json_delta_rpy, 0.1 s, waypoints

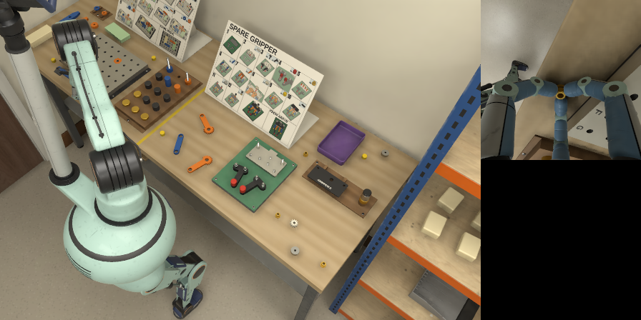R 226 549 0, 0 -1 -100, 100 -2 0, 11, tips 0 -14 133, 11 7 134, -12 7 134. Base. Camera -305 -655 1322, 43 35 -83, 64 -77 0

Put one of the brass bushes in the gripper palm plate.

{"arm": {"position": {"x": 0.1, "y": 0.1, "z": -1.3}, "rotation": {"roll": 0.2, "pitch": 0.0, "yaw": 0.0}, "grip": 0.00, "thumb": {"thumb_x": 0.0, "thumb_y": 3.0, "thumb_z": -3.0}, "index": {"index_x": -5.0, "index_y": -3.0, "index_z": -5.0}, "middle": {"middle_x": 6.0, "middle_y": -4.0, "middle_z": -5.0}}, "base": {"forward": -0.2, "left": 0.5, "turn_left": 0.0}}
